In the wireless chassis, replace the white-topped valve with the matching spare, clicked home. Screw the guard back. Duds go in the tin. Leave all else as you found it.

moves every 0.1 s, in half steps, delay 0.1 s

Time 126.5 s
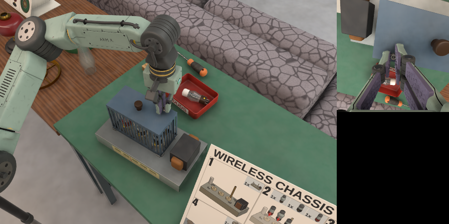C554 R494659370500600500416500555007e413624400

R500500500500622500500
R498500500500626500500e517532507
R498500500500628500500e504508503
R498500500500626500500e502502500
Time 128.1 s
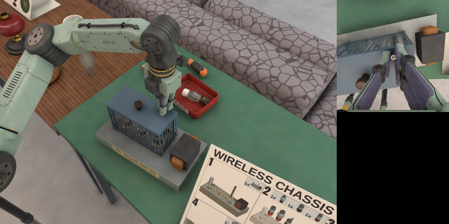C554 R494659370500600500554500416007e415629401

R502498500500614500500e500502500
R500498500500594498500
R500498500500556500500
R500498500500524500500
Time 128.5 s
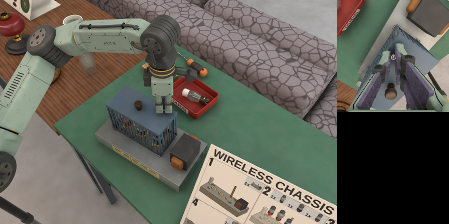C554 R494659370500600500491500400007e416631401

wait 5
R500496500
hold
hold
R500496500500500500515
hold
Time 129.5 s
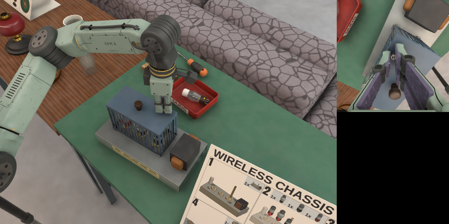C554 R494659370500600500489500401007e416632401

hold
hold
hold
hold
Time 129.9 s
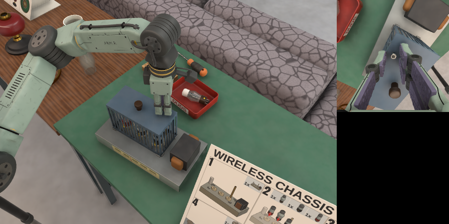C554 R494658370500600500489500401022e416631401

R500500502500480500500e494488499
R500498500500444500500
R498498500500410500500e485472495
R498498500500388500500
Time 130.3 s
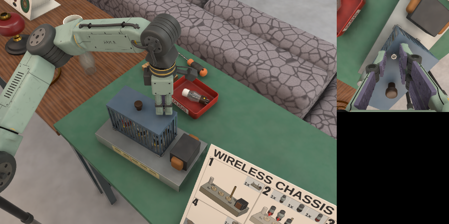C554 R494658370500600500515500401022e415628401

R500498500500380500500e482462489
R500498500500374500500
R500498500500372500500
R500500500500376498500
